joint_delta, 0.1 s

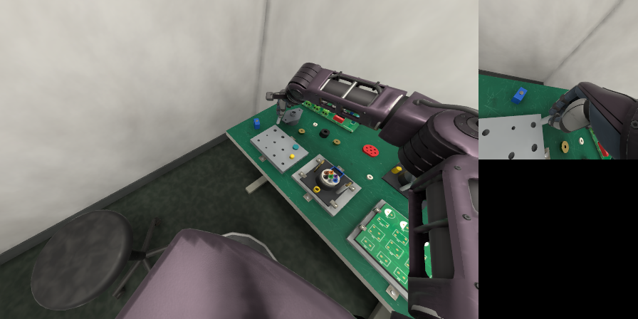R joints 94 4 -100 75 67 -57 54, 574 136 860, 0 0 -100, 89 46 0, 4, tips 13 30 105, 20 43 105, 6 49 105, -8 34 51, -18 33 46. Torso joints 544. Base. Camera 112 35 1251, 47 28 -84, 51 -86 0

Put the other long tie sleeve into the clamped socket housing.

R542554513582523470513496t500506498i499498499m499496498r500501500l500500500 T504 B500500500
